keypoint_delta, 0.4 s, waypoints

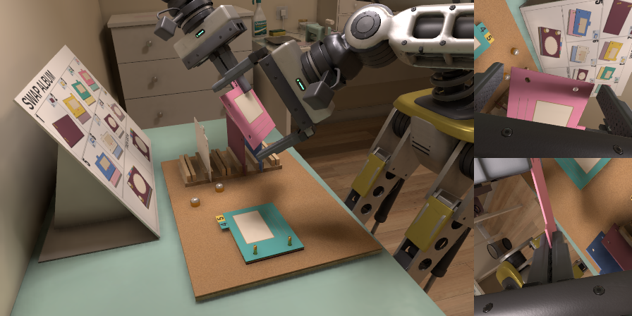R -1 183 621, 51 82 -27, -79 56 22, 2. L 0 204 529, -79 56 23, -51 -82 26, 110. Base. Camera 404, -2 45 89, 100 5 0

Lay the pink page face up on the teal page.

R501501500496502501504497499 L499499500511518494490483504
